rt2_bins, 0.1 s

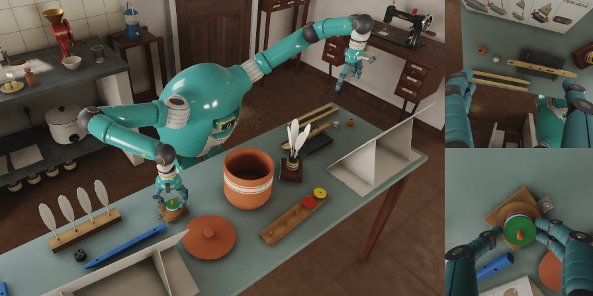R 312 -446 45, 1 0 -100, 67 74 1, 47, tips 0 -32 146, 12 31 146, -12 33 146. L 505 352 318, -1 0 -100, 0 -100 0, 126, tips 0 75 145, 12 -74 147, -12 -74 147. Base. Camera 1031 -908 1007, -54 54 -64, 71 71 0

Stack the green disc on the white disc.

0 128 128 128 128 128 128 153 128 127 128 128 128 128 128 128 128 128 128 128 128 128 128 0 128 128 128 128 128 128 128 128 128 128 128 128
